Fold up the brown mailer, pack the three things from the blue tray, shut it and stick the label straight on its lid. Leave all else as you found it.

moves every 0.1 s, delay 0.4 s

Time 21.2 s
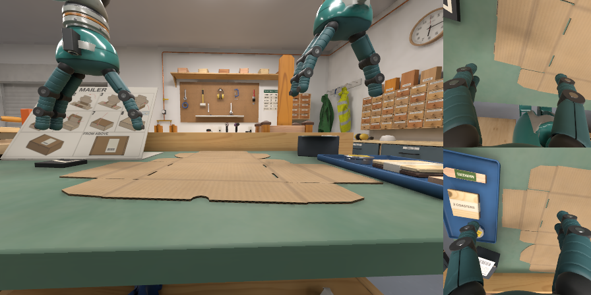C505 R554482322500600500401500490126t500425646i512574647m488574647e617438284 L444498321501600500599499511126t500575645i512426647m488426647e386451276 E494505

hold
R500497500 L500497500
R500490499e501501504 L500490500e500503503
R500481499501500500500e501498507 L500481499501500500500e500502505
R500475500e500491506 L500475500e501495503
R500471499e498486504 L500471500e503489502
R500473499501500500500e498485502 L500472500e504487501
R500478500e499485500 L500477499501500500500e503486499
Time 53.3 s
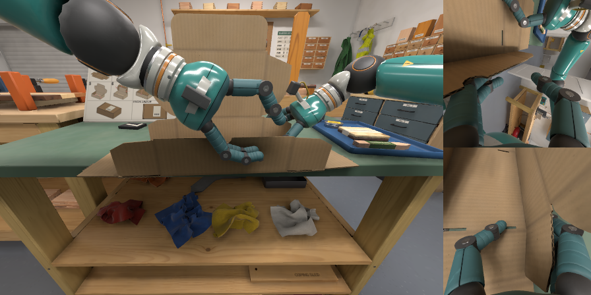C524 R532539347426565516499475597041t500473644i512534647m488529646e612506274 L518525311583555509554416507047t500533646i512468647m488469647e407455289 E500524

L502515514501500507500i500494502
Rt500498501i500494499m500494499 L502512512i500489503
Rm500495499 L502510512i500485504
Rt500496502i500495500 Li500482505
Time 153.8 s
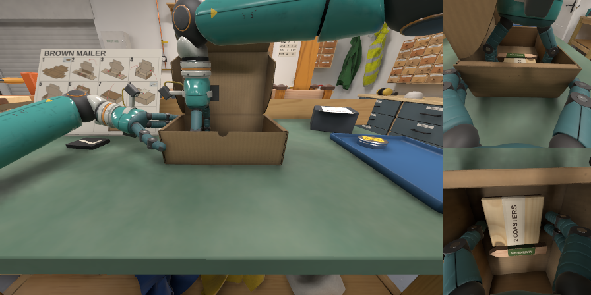C524 R490539339500600508499492600102t500437646i512556647m488556647e555481299 L474535341596527498498501400126t500590636i512413637m488414639e412528268 E500524

R500465499502500500500t500500499
R499455499504500500500
R503456495504500500500
R512464486t500501500 Lt500486507i500507504
R525474477501500500500t500502501
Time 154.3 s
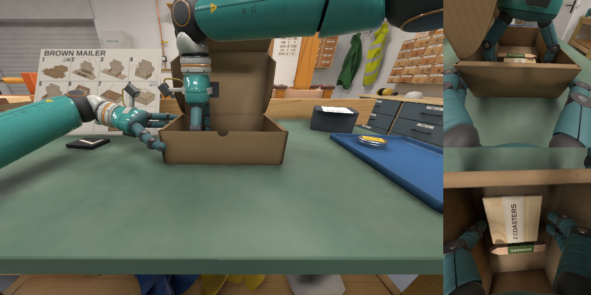C524 R490536339500600508499492600102t500439645i512557647m488558647e555479299 L474535341596527498498501400126t500590636i512413637m488414639e412528268 E500524

R539483473
R553492474499503500500e555504493
R566500477498506500500
R573503482497508501500
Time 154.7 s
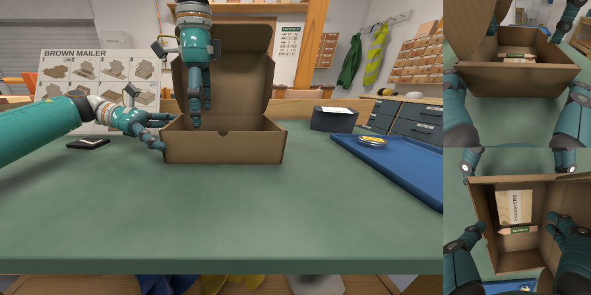C524 R492518337500599513499487599102t500439645i512557647m488558647e560470300 L474535341596527499498501400126t500590636i512412637m488413638e413528268 E500524

R576504486496511501500
R576504492495516501500
R574504498495522501500
R573504505495526501500
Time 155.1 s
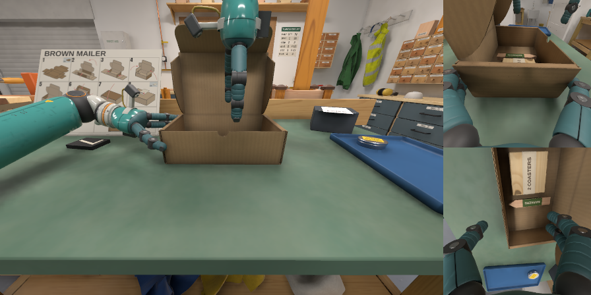C524 R509514327500599513502487599100t500441645i512557647m488558647e583470297 L474535341596527499498501400126t500589636i512411637m488413638e413528268 E500524

R573502512496527501500
R572501519497526501500
R568502523498525501500
R564505527499525500500
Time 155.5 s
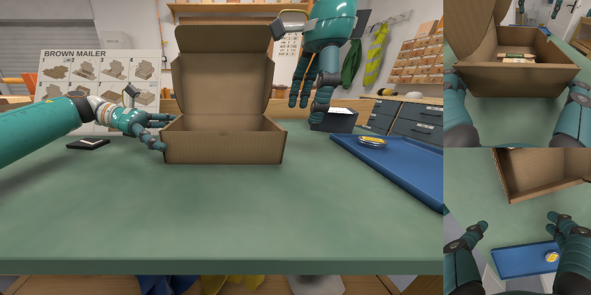C524 R541515322500600508521492597100t500441646i512557647m488558647e610471284 L474535341596527499498501400126t500589636i512411637m488413638e412528268 E500524

R559508529500524498500
R554511530500522497500
R548512529500520497500
R535510522501515498500
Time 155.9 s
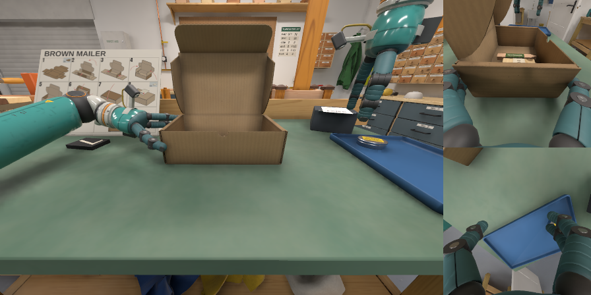C524 R576516330499600503561498579100t500441646i512557647m488558647e624469272 L474535341596527499498501400126t500589636i512411637m488413638e412528268 E500524

R517505511
R503502504
R499500501500500499500
R499500500
